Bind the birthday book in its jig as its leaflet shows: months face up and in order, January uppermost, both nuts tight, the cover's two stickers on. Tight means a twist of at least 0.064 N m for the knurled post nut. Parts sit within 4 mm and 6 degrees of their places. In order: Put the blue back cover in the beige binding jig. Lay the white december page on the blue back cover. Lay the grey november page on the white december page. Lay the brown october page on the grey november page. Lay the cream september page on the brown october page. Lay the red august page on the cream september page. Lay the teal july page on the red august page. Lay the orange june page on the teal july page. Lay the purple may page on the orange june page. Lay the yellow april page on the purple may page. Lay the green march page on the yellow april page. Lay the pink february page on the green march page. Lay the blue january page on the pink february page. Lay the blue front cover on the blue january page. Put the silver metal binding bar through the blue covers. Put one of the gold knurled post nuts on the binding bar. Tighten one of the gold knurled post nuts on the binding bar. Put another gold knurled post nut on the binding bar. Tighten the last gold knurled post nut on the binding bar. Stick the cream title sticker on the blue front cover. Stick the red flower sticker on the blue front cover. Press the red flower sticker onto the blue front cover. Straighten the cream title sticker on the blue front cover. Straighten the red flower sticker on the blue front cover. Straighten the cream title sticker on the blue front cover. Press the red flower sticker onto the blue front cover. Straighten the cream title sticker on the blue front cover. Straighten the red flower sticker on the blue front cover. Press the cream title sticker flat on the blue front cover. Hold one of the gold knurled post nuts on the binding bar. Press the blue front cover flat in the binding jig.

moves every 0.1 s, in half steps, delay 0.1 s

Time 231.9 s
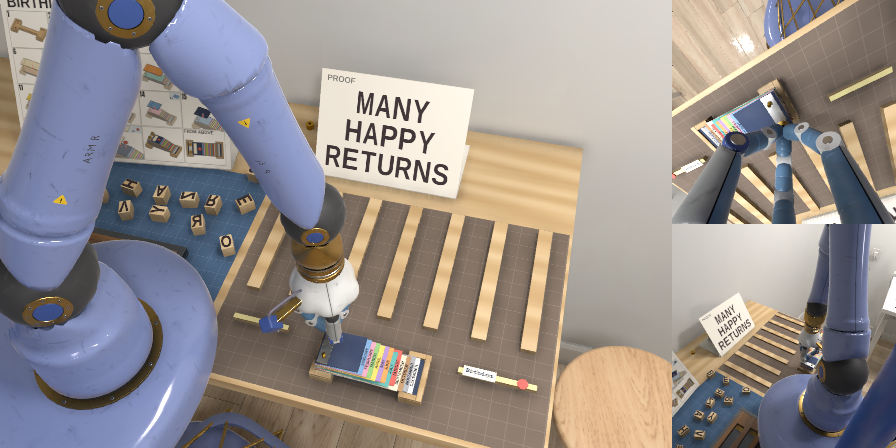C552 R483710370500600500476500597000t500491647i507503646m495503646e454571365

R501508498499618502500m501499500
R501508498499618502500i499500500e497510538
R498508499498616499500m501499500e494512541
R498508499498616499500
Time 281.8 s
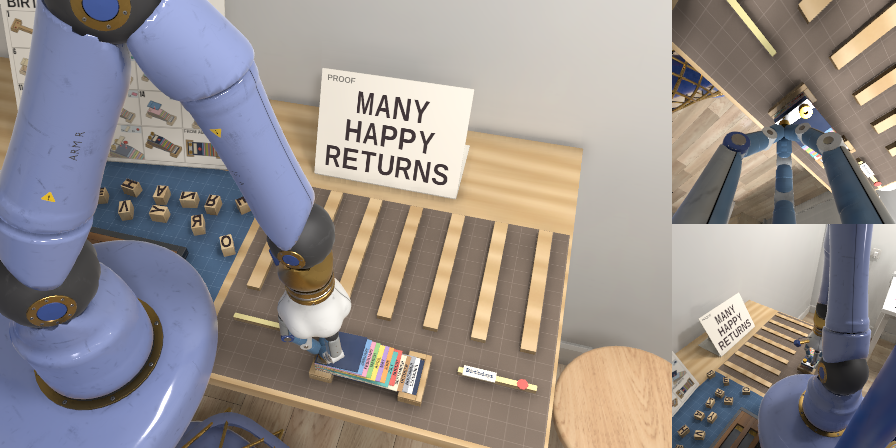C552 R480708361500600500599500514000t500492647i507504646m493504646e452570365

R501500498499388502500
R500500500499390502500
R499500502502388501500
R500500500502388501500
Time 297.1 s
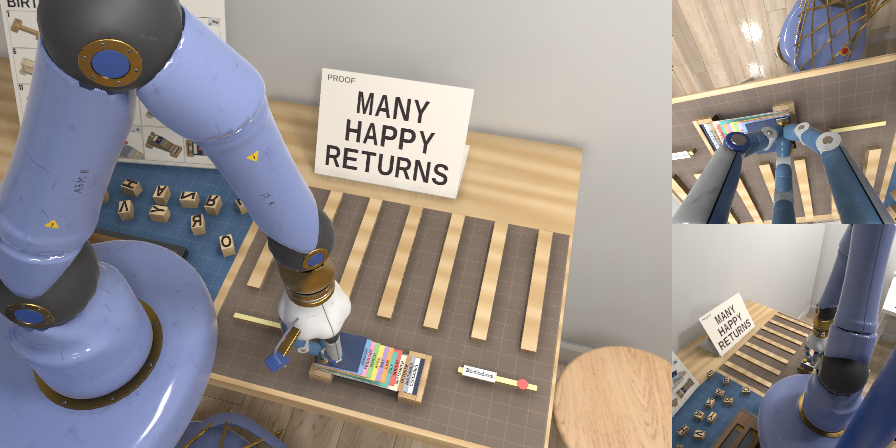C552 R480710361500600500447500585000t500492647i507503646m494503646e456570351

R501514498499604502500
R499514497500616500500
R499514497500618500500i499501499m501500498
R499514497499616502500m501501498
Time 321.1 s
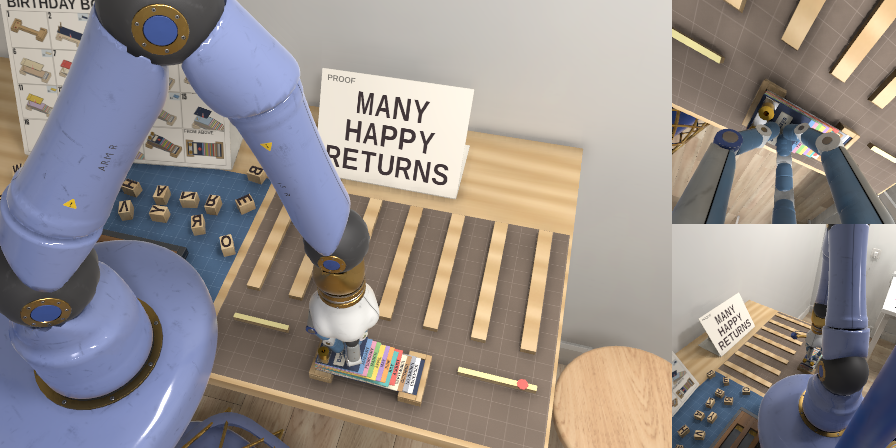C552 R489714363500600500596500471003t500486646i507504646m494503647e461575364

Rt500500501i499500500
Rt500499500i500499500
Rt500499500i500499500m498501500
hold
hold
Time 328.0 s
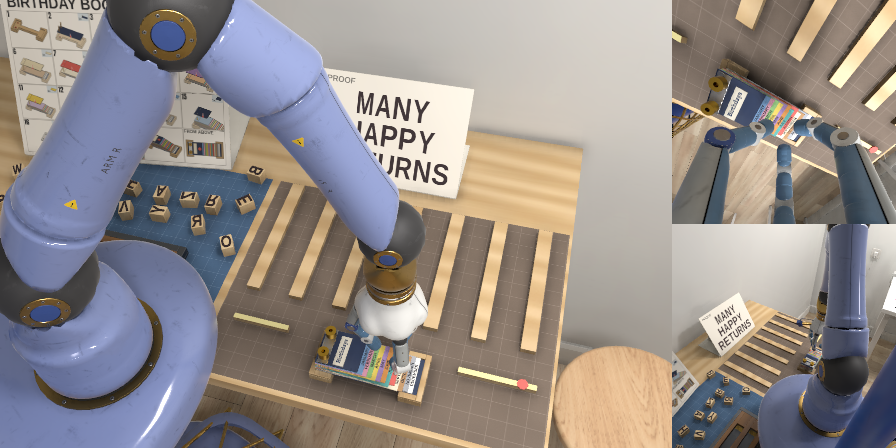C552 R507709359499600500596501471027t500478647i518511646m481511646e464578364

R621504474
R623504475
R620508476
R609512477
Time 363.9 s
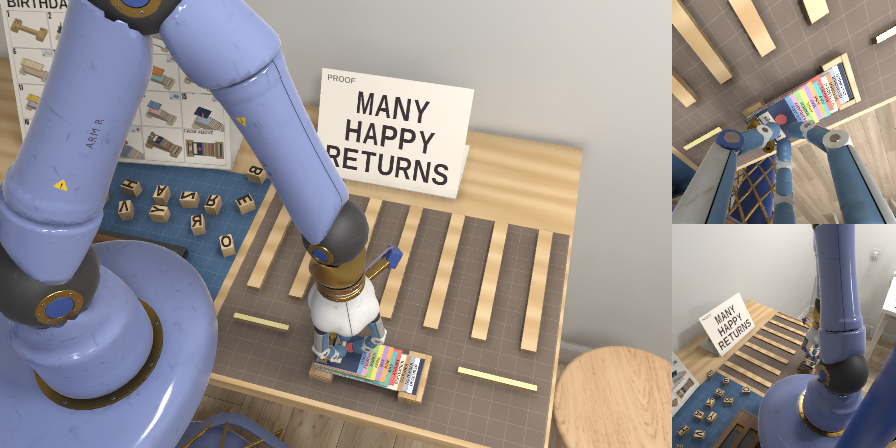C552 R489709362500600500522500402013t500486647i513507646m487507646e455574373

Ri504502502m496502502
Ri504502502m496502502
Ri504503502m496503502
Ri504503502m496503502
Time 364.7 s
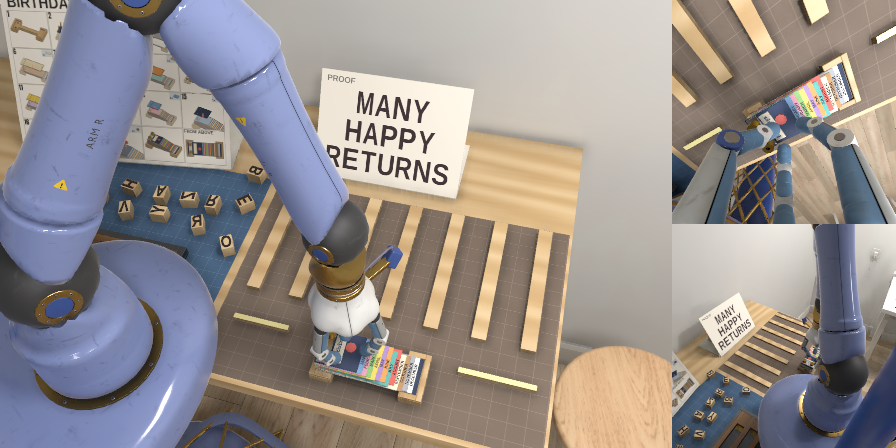C552 R489710362500600500522500402027t500486647i522513650m478513651e455574373

Ri504502501m496502501
R500500500500502500500i504502501m496502501
R501500503500512500500i504502501m496503501
R504500506500526500500i504503501m496503501
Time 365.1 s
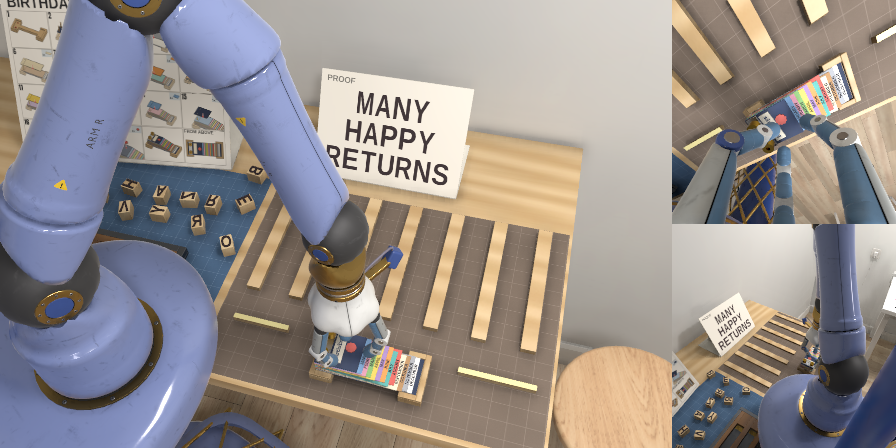C552 R489710362500600500522500402033t500486647i525515652m474515652e455574373

R503502508500540500500i504503501m496503501
R503504510500546500500i504503501m495502501
R501512507500532500500i505502501m495501501
R500522506500514500500t500501500i505502501m494499501
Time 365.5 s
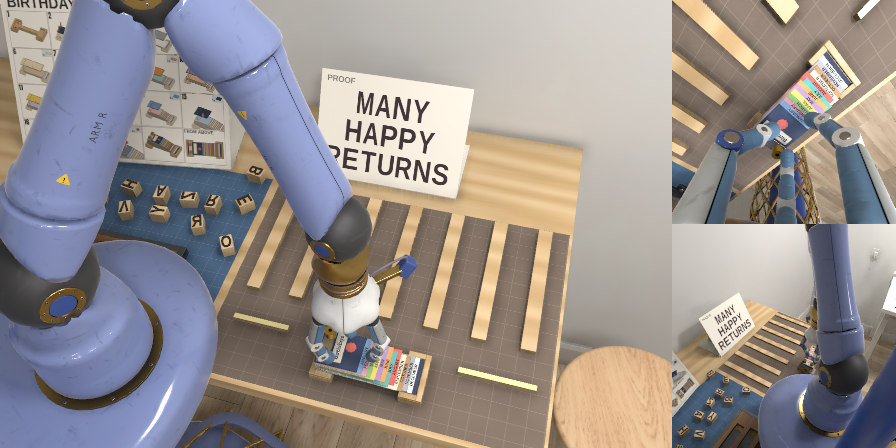C552 R490710364500600500492500400041t500486647i531518653m472523653e455575377

R498520504500506500500i504502500m494500500
R499512502i503502500m494499501
R497510503t500499500i503502500m494500501
R498510504t500499500i503502500
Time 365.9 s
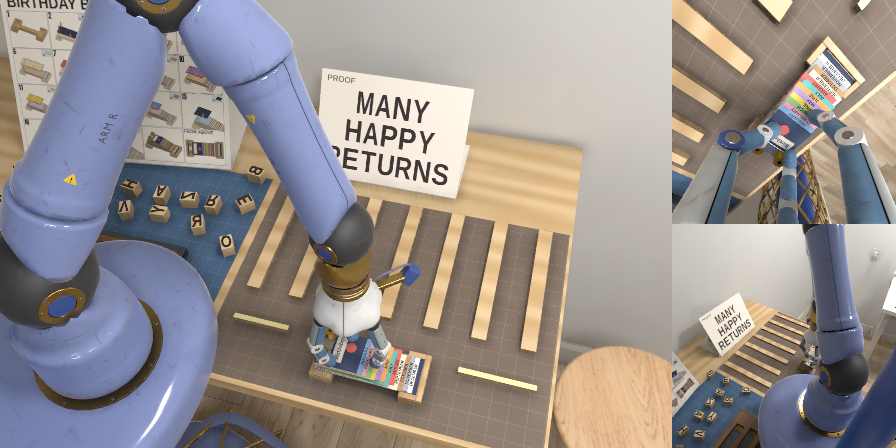C552 R490713364499600499488499401044t500487647i535520653m473524652e458577378

Ri503502500
Ri503502500m494500501
Ri503502500
Ri503502500
hold
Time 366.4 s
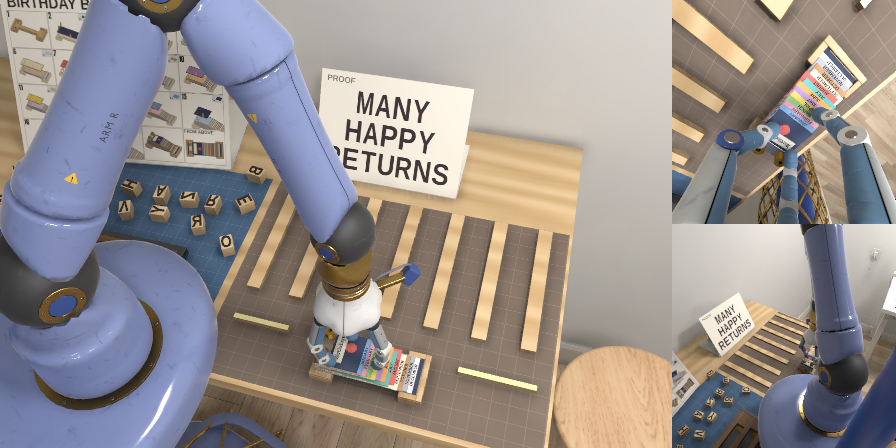C552 R490713364498600499488499401048t500486647i540523653m475525651e458578379

Ri502501500
R499508502i502501500
R498504499
R498500499i502501499
R499500497m494500501
R497500497i502501500
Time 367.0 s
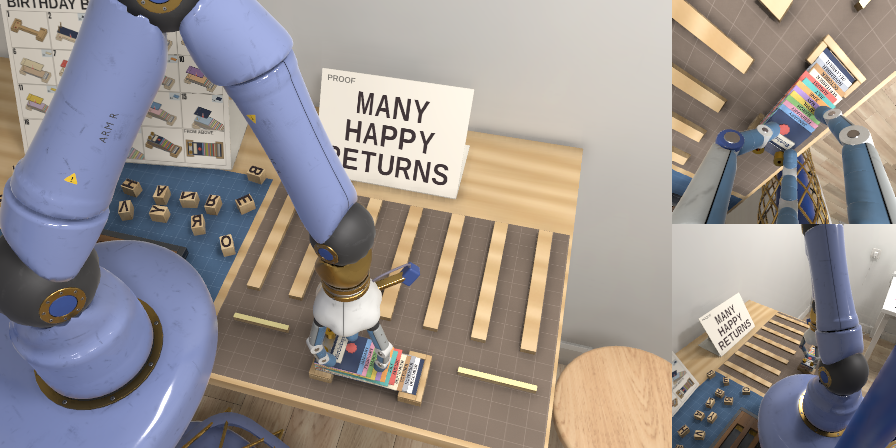C552 R490713364499600499488499401050t500486647i542525653m474525651e457577378

R497500497i503502500m494500501
R498500495i503502500m494500501
R498502495m494500501
R498502495i502501499m494500501
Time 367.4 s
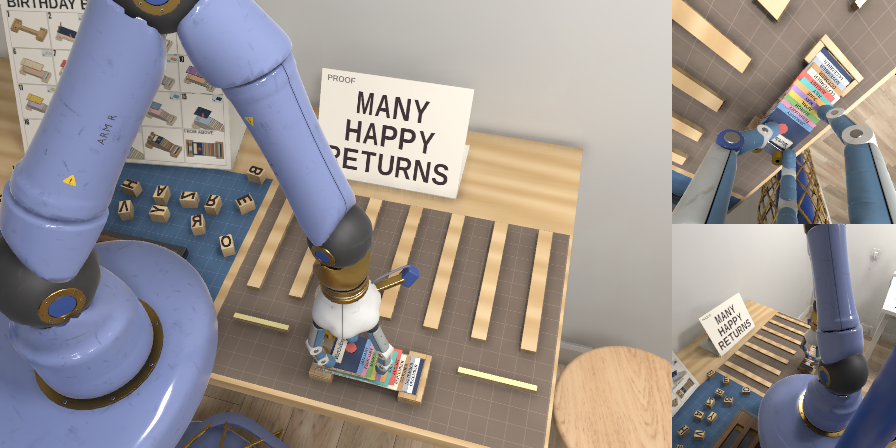C552 R490713363500600500487500401052t500486647i545526653m473523652e457577377

Ri502501499m494500501
R497502497i502501499m494500501
Ri503502500m494499501
Ri504502500
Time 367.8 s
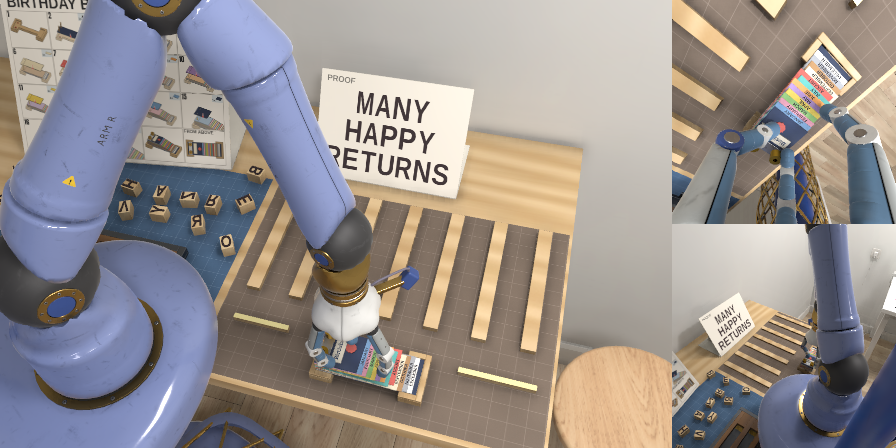C552 R490713362500600500487500401052t500486647i547527652m473521652e458577376

Rm494499501
Ri502501499
Ri502501499
hold
Ri503501499m496498500
Ri503501499m498499500
Ri503502499
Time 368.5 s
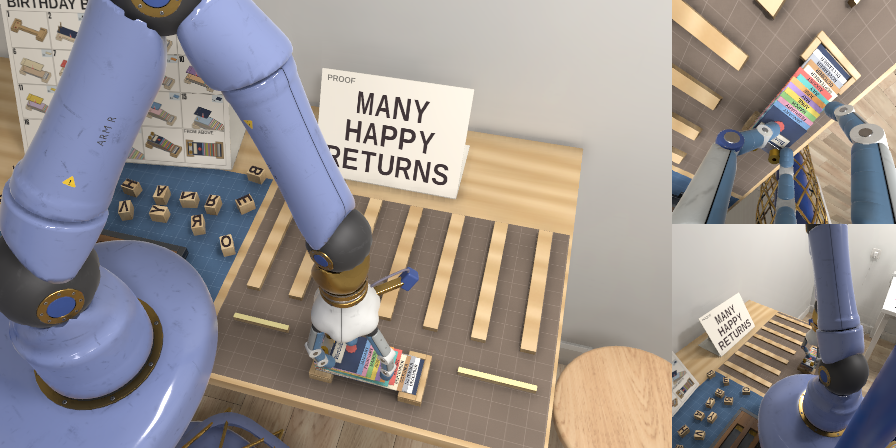C552 R490713362500600500487500401055t500486647i552530651m474519651e458577376

Ri503502499
Ri503502499
Ri503502499
Ri503502499m498499500
Ri503502499
Ri503502499
Ri503502499
Ri503502499
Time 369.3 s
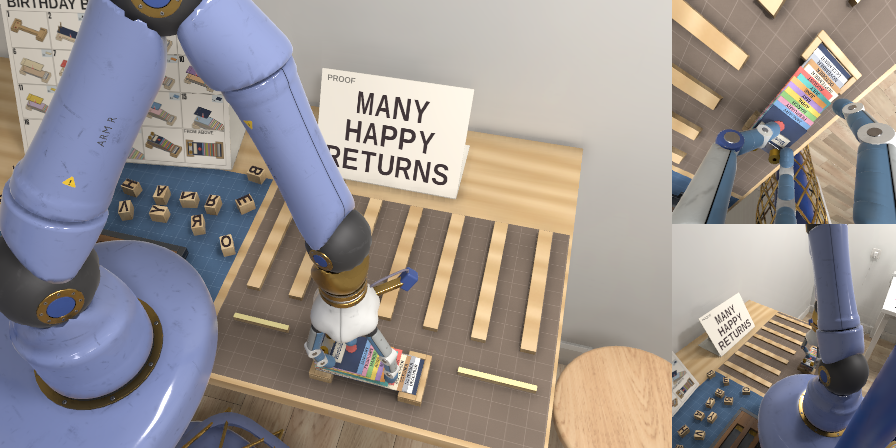C552 R490713362500600500488500401061t500486647i560535648m475519651e458577376

Ri503502499
Ri503502499
R502500501i503501499
R502496501i502501499
R503494499
R503488499
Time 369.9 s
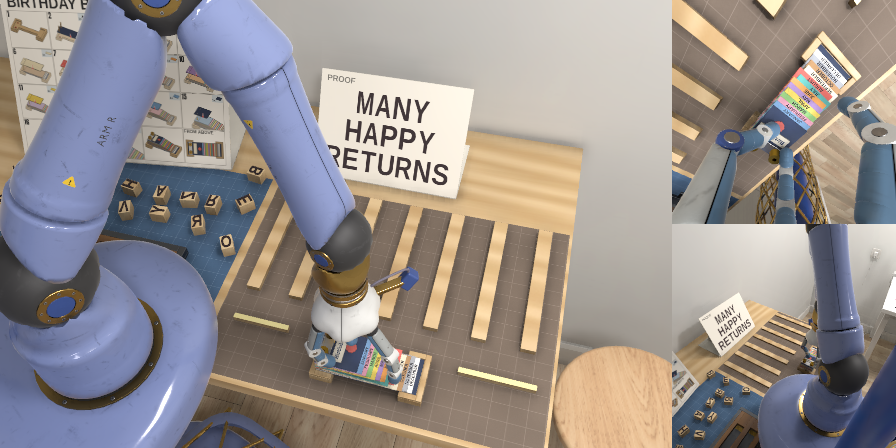C552 R490712362500600500488500401064t500486647i564537647m474519651e458576376

R503482499
R500482506m499500500
R497486512
R499494513
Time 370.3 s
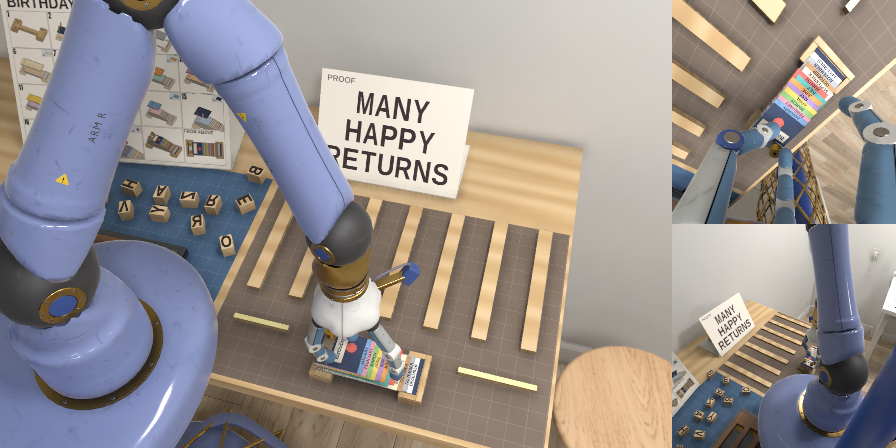C552 R490709362500600500488500401065t500486647i565537647m473518651e455575377

R501498509
hold
hold
hold
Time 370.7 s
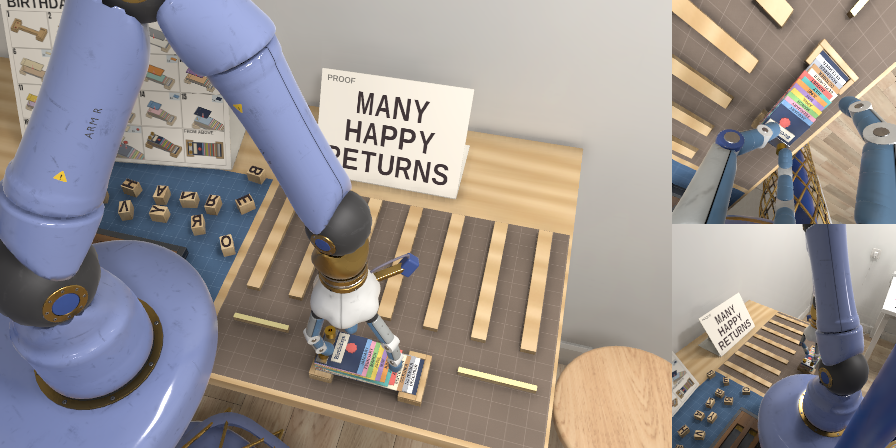C552 R490708365500600500488500401065t500486647i565537647m472518651e453574378

Rm492502498
Rm482508501
Rm482509501
Rm483510500
Rm485509498
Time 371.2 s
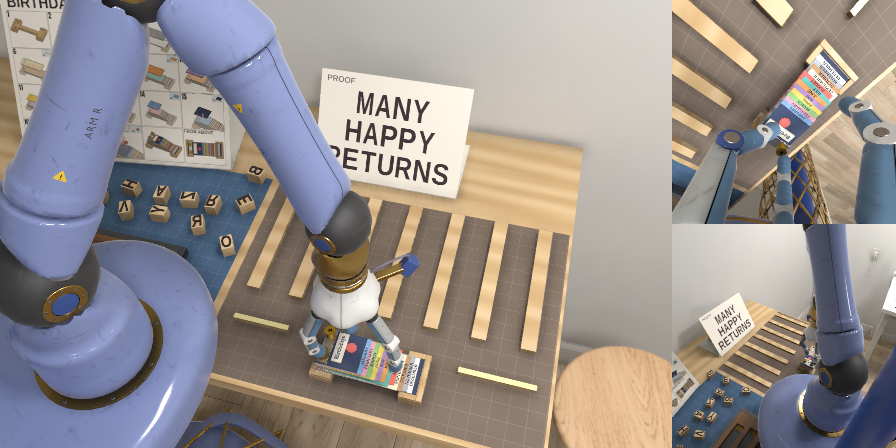C552 R490708364500600500488500401076t500486647i565537647m458524652e453574378

Rm486508497
Rm487507496
Rm491505497
hold
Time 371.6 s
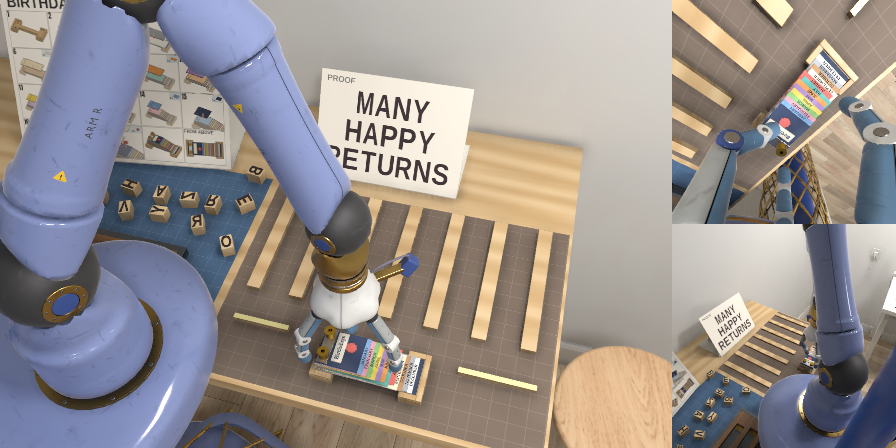C552 R490708364500600500488500401089t500486647i565537647m441534649e453574378

hold
R500512500m499501499
R501522498
R503522499
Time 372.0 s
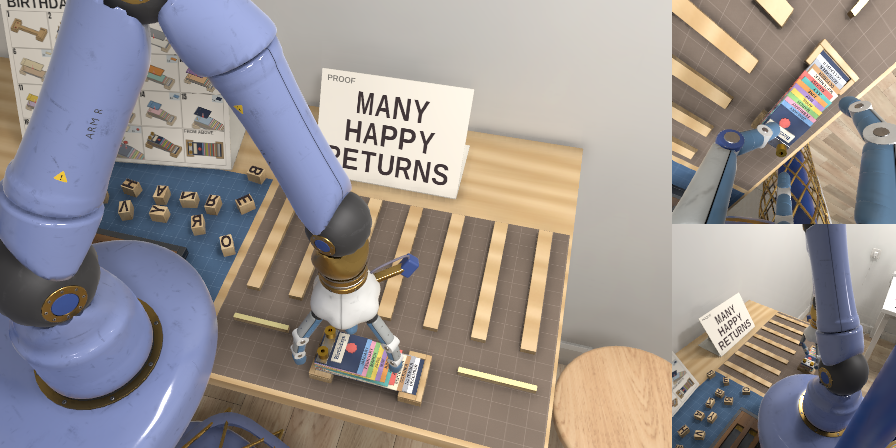C552 R490709364500600500488500401093t500486647i565537647m436537647e454575378

R500518500
R500512500
R500508500
R500504500
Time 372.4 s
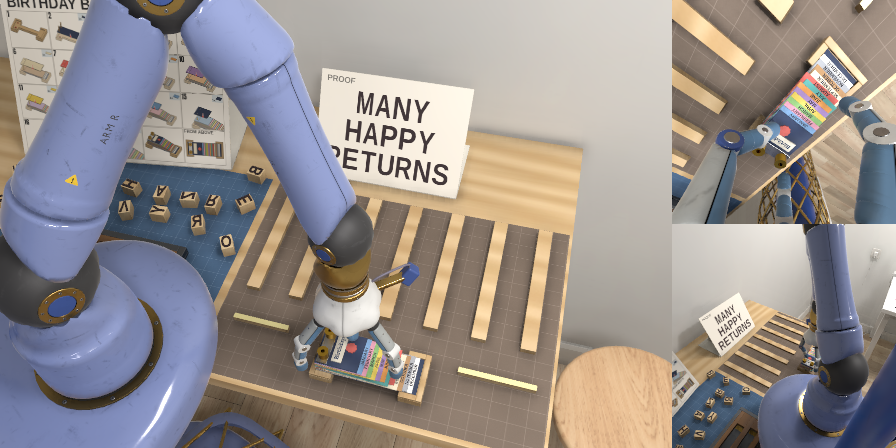C552 R490714364500600500488500401093t500486647i565537647m436537647e458577378

hold
hold
R500502500
hold
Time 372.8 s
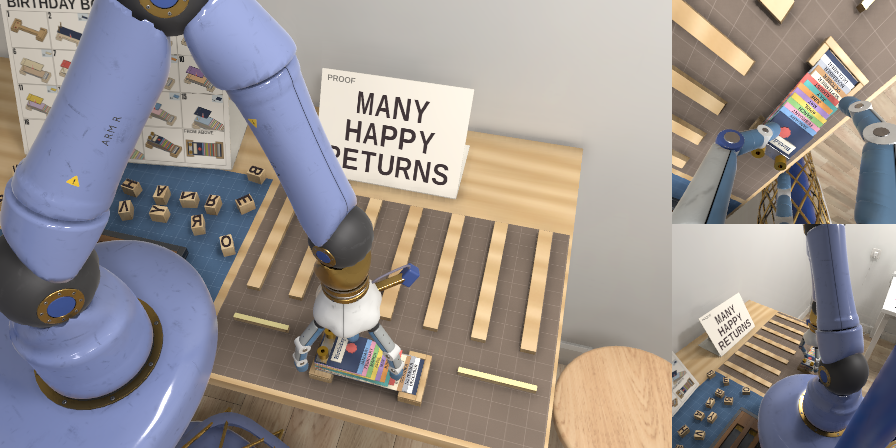C552 R490714364500600500488500401093t500486647i565537647m436537647e459578377

hold
R499500497
hold
R500500496
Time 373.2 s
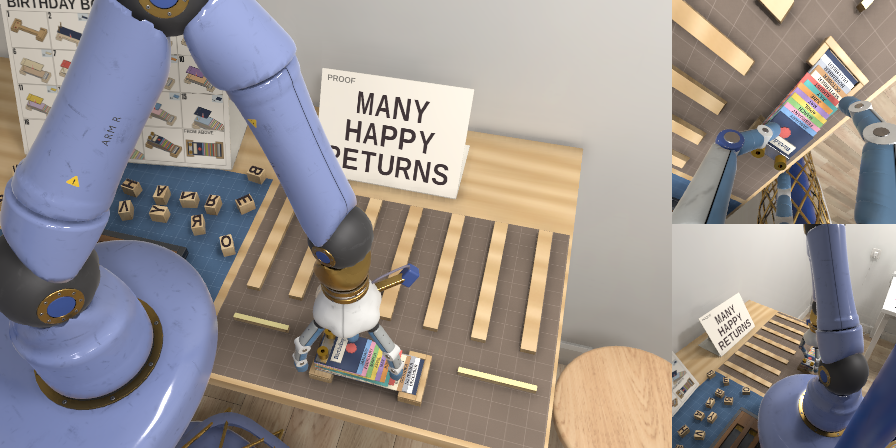C552 R490714364500600500488500401093t500486647i565537647m436537647e459578377

hold
R500502496
R498502495
R499502493t500501500
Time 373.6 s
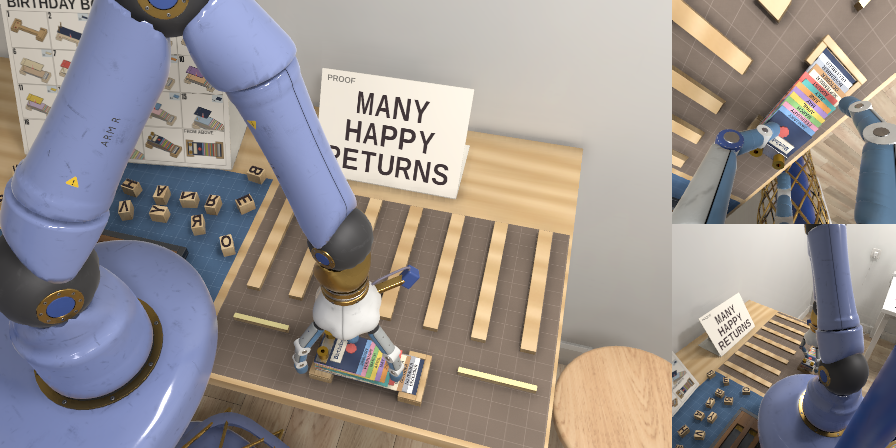C552 R490714364500600500488500401093t500486647i565537647m436537647e459577377

hold
R500502496t500502499
R499502493
Rt500502499
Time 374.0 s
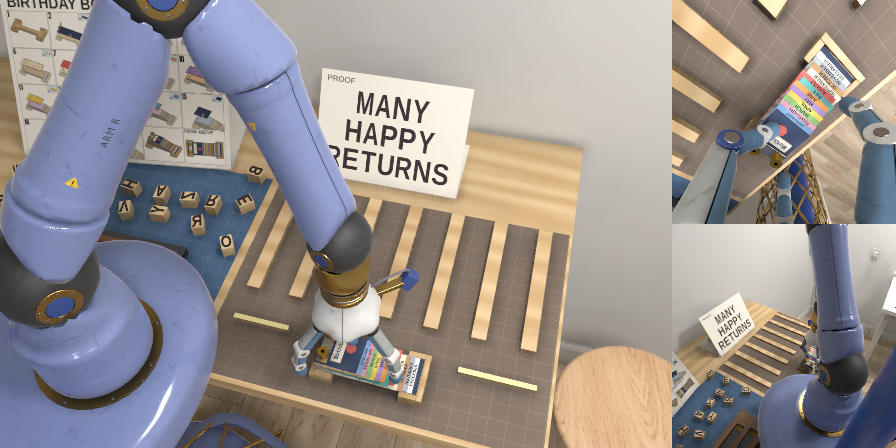C552 R490714363500600500488500401093t500487646i565537647m436537647e459577376

hold
Rt500501500
Rt500500501
Rt500499501
hold
Rt500498501
hold
R501502503t500497501
R500502504
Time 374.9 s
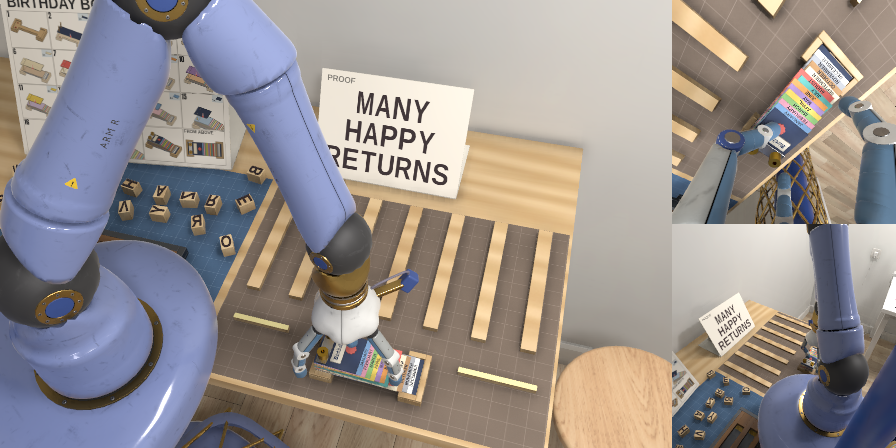C552 R490714362500600500488500401093t500487647i565537647m436537647e459577376

R502500505
R502500505t500497501
R500498504t500499500
R500494504t500500499
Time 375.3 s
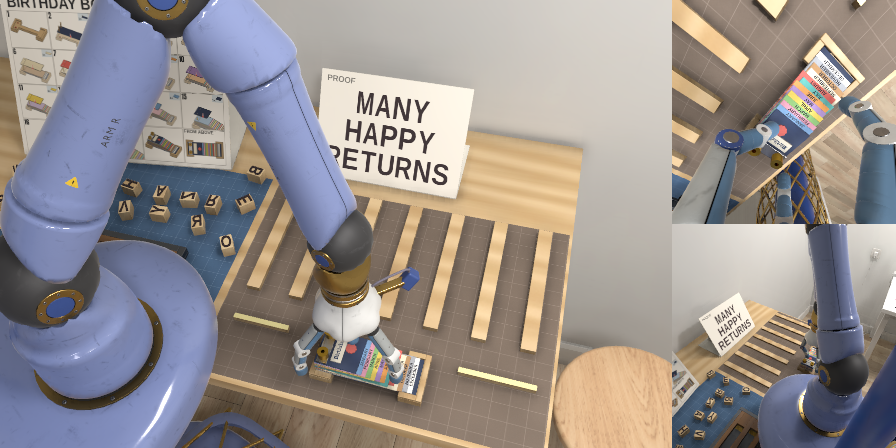C552 R490714363500600500488500401094t500485647i565537647m436537647e459577376

R501488503t500502499
R500480500
R498474495
R499478493
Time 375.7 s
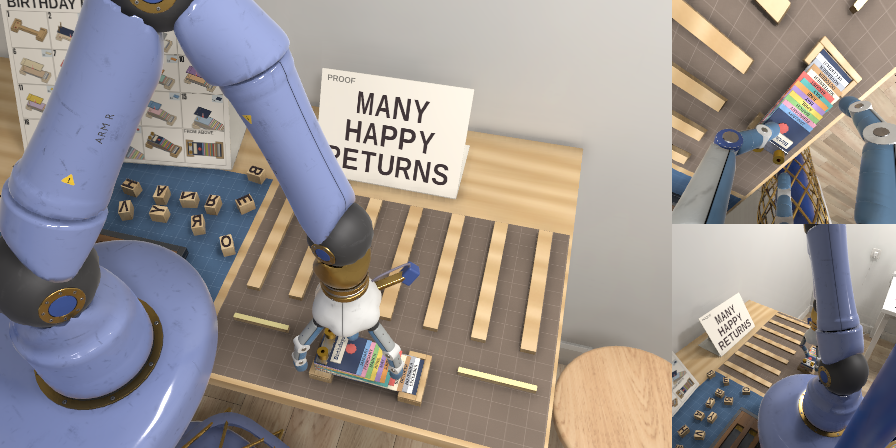C552 R490711363500600500488500401093t500486646i565537647m436537647e456576377

hold
hold
hold
Rt500488500i490494502m512493502
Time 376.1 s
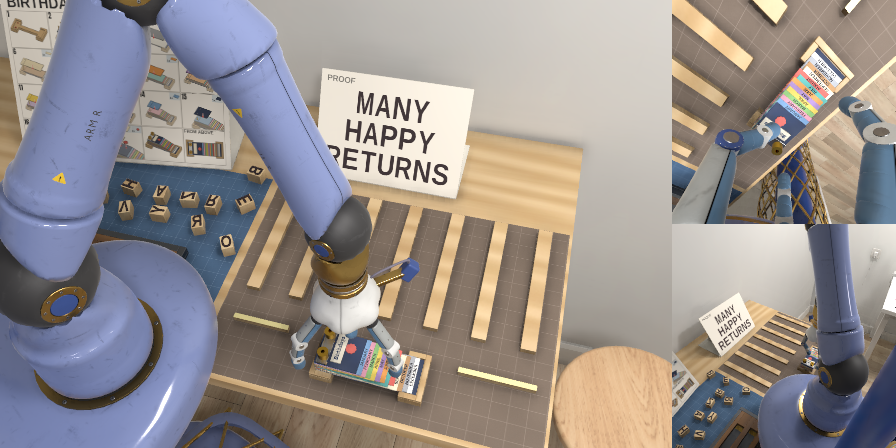C552 R490708363500600500488500401093t500486646i565537647m436537646e454574377

Ri483490503m517490503
Rt500487500i483490503m517490503
Rt500490500i483490501m517490501
Ri483490499m517490499
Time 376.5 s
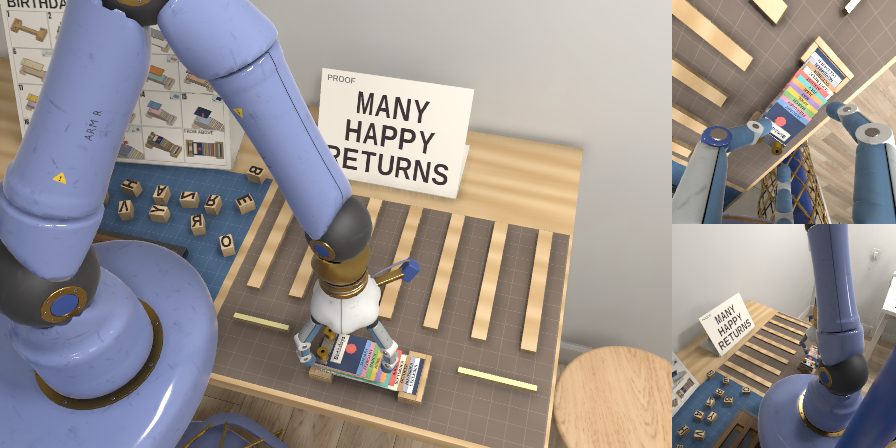C552 R490708363500600500488500401081t500476646i553531649m448530649e454574377

Rt500497500i485491498m515491498
Ri488493497m512493497
Ri492496498m507496498
hold
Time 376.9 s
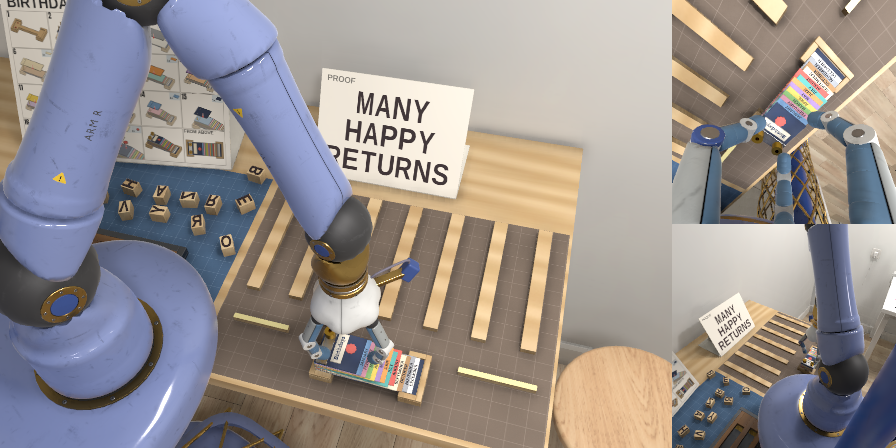C552 R490708363500600500488500401054t500468646i532518648m469518648e454574377

hold
hold
R497500501500486500500
R492500503500470500500
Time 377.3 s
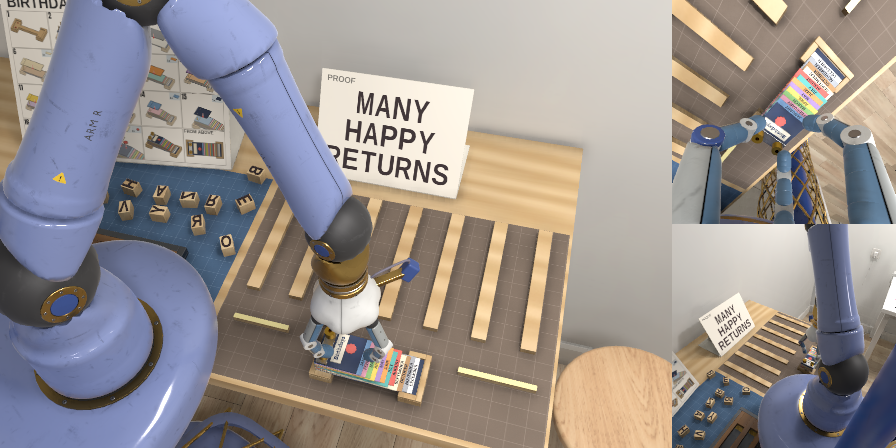C552 R490708363500600500489500401049t500468646i528516647m472516647e454574377

R490500504500452500500
R488500504500436500500
R487500505502428501500
R489500506502424501500
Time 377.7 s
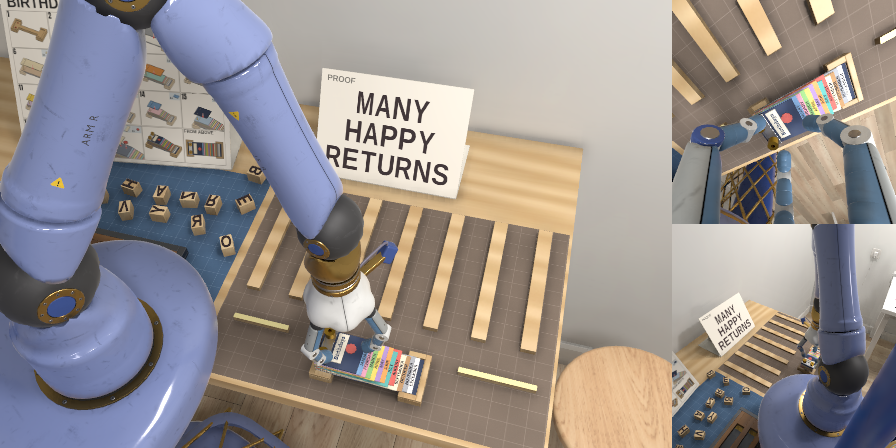C552 R488708363500600500530500405049t500468646i528516647m472516647e453573374

R490500504500422500500
R490500504500422500500
R490500504502424501500
R490500504502432501500
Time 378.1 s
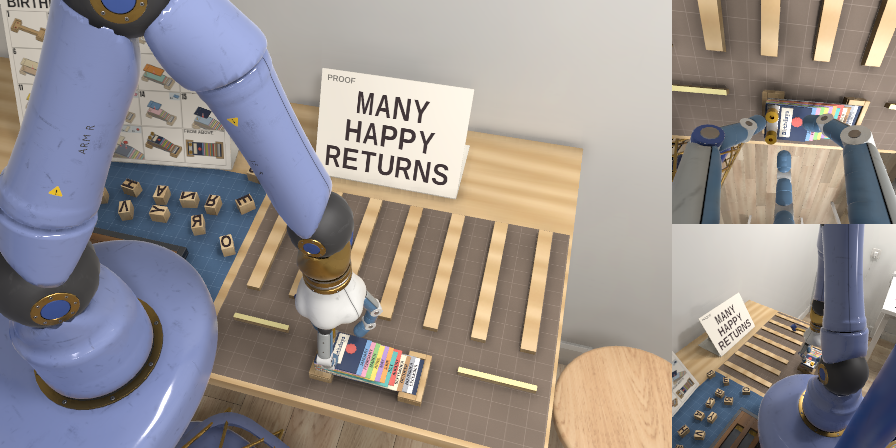C552 R486709364500600500574500433049t500468646i528517647m472516647e453571369

R490500504500448500500
R492500503500464500500
R495500502499482502500
hold
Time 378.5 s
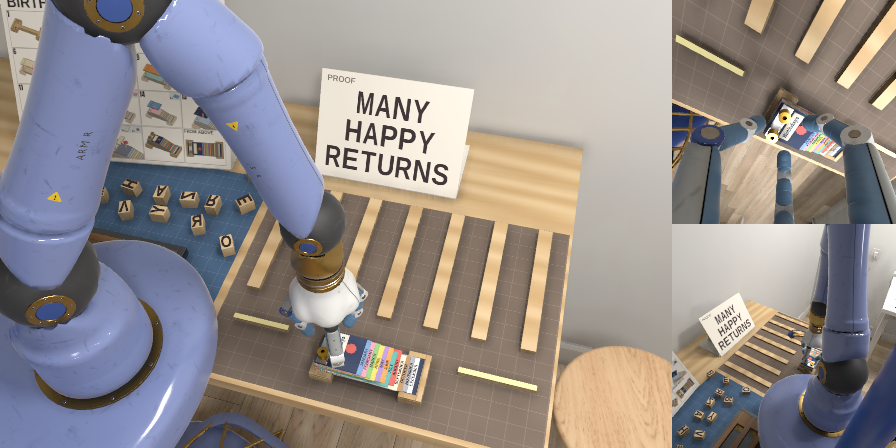C552 R483709365500600500595500470049t500468646i528517647m472516647e453570365

R499500502500500500500
hold
hold
R500508500
R501518498500502500500
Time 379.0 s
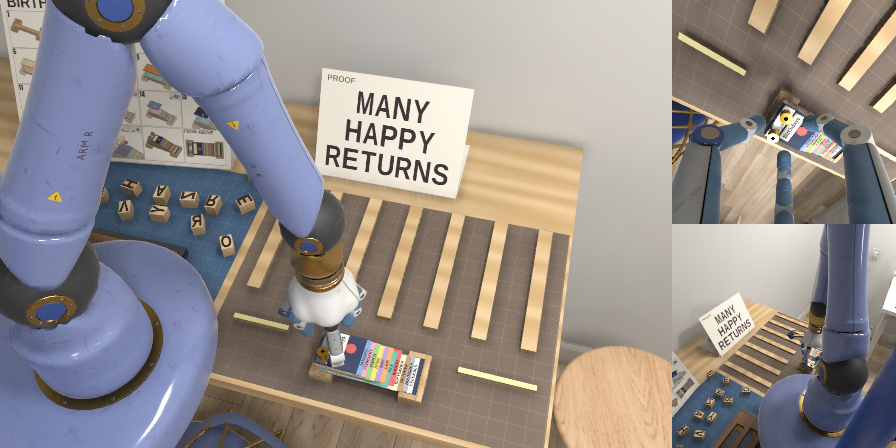C552 R483709365500600500596500471049t500468646i528517647m472516647e453570366

R501520498
R500516500
R500512500
R500510500
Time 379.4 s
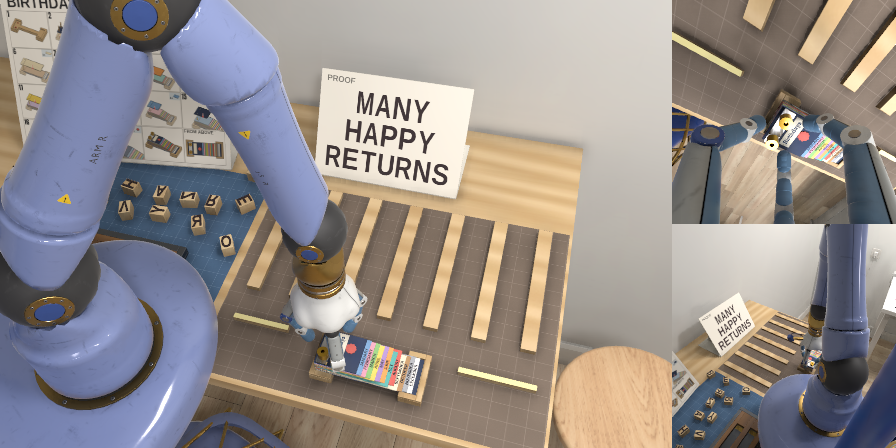C552 R483713365500600500595500470049t500468646i528517647m472516647e457573366

R500506500
hold
Ri500499500
Rm500500501
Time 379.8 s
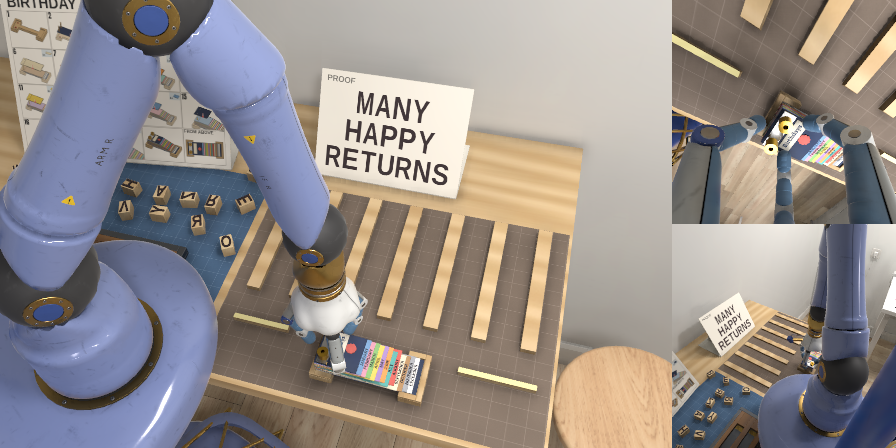C552 R483714365500600500595500470049t500468646i528516647m472516646e458574366

hold
Rm500500502
hold
Ri499500500
Rm499500501
R500502500m498500500
R500500500i499501499
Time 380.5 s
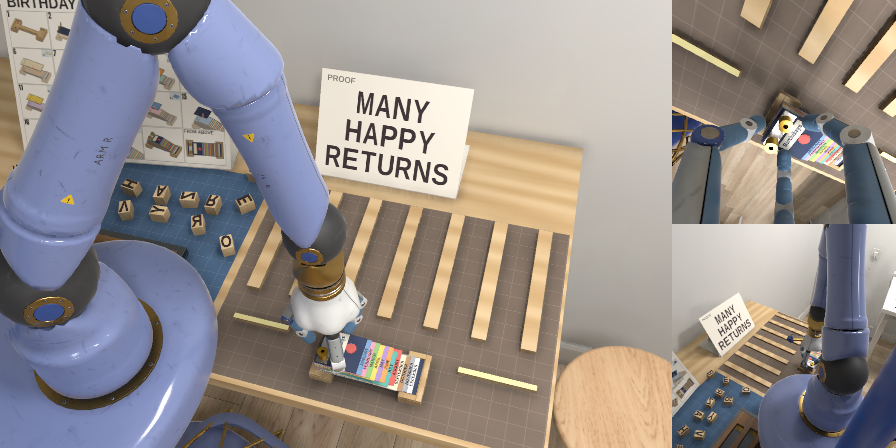C552 R483714365500600499595500470048t500468646i528516647m473516647e458574366

Ri498501499m497501499
Ri499500500m498501499
Ri501500500m500501499
Rm501500500
hold
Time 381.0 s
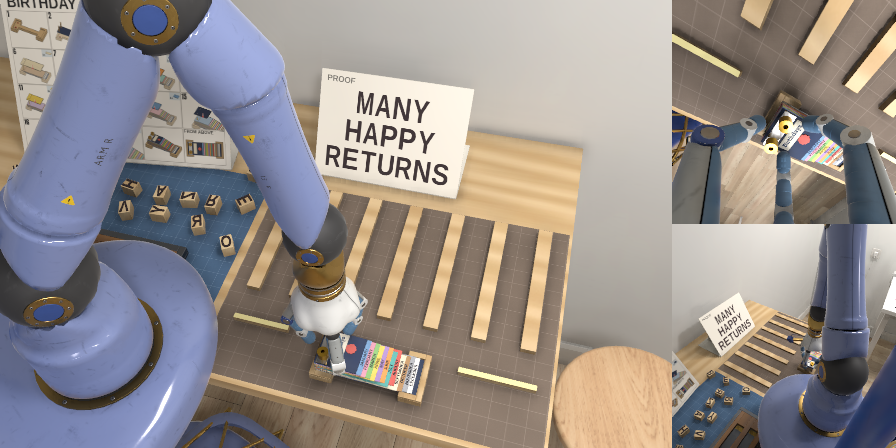C552 R483714365500600500595500470049t500468646i528516646m471517646e458574366

hold
Ri496497501m504498501
hold
Ri496497501m504498501
Ri495497501m505497501
Ri495499501
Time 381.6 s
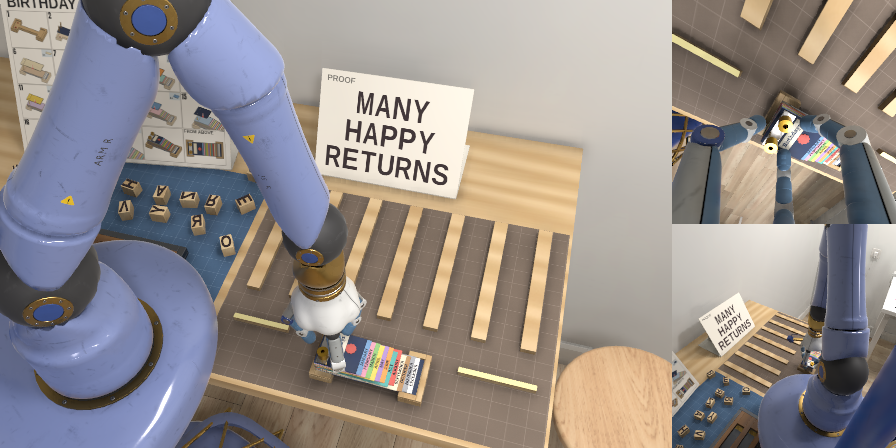C552 R483714365500600500595500470045t500468646i526514647m474515647e458573366

Ri494499501m505498501
Ri492499499m507498500
hold
hold
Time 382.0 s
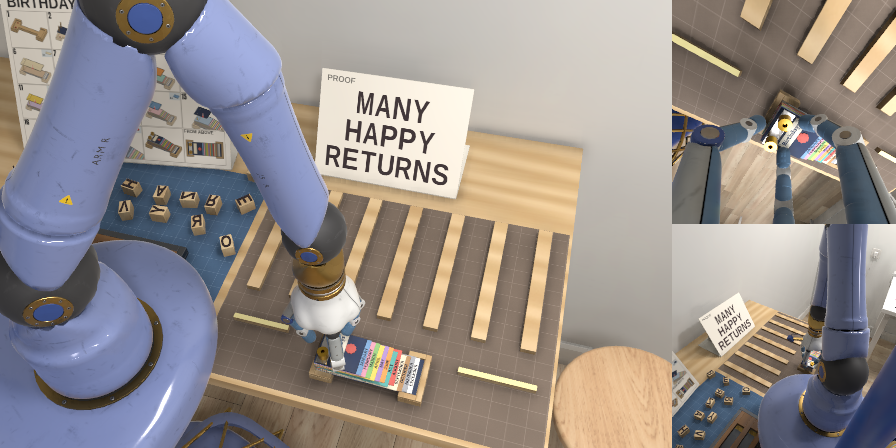C552 R484713365501600500595499470044t500468646i525513649m474514649e458573366

R497502501
R500498500
hold
R503500499
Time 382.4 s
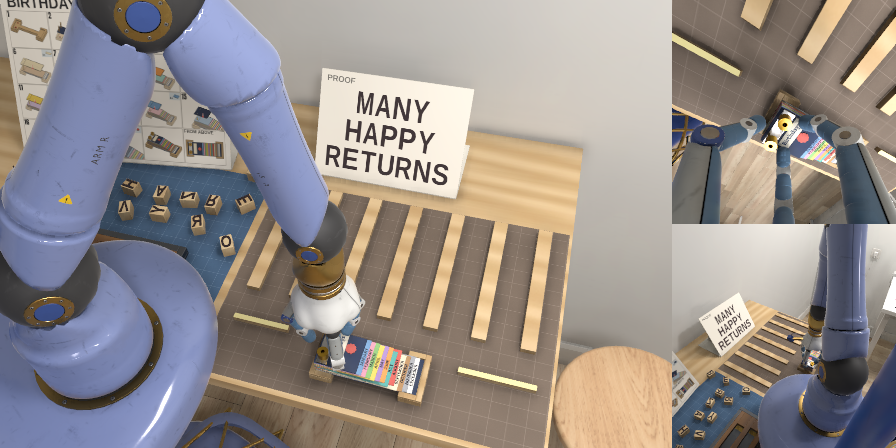C552 R484713365500600500595500470044t500468646i525513649m474514650e457573366

R505500498i493499499
R505500498
R505500498m508499499
R507500499
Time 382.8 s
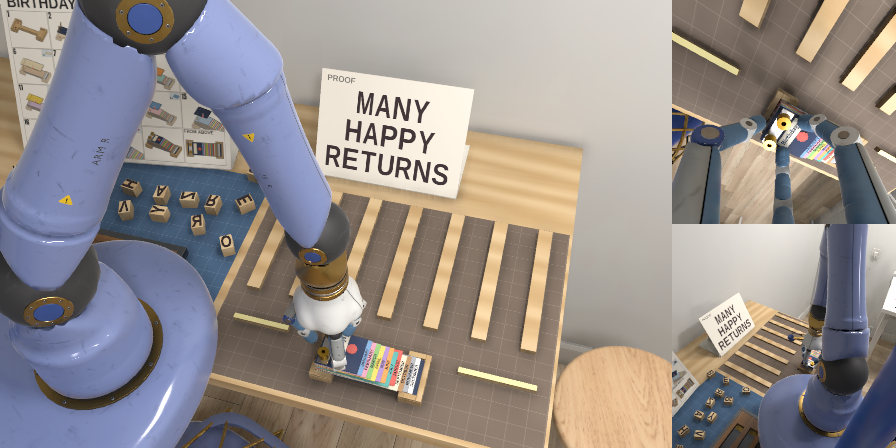C552 R484713365500600500595500470043t500468646i525512650m474513650e458573366

R507500499
hold
R503500499
Ri496499499m504498499
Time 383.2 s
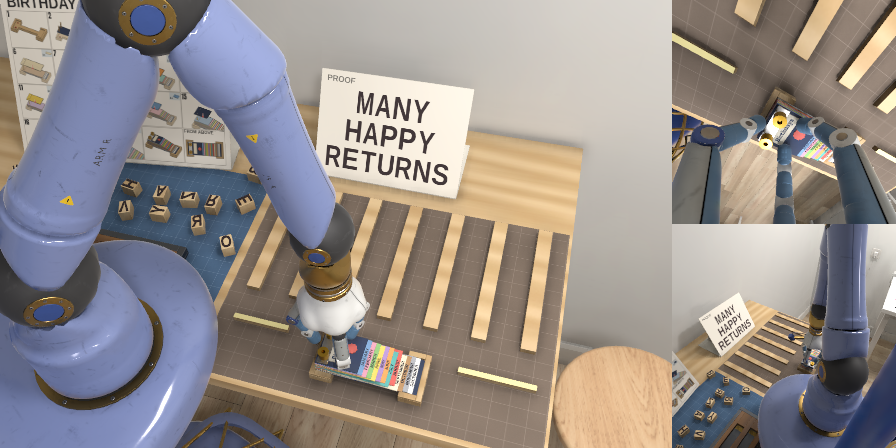C552 R485713365500600500595500470037t500468646i519513649m480513650e458573365

Rm502499500
Ri498500500
Rm503499500
hold
Rm504499499
R500496500m504499499
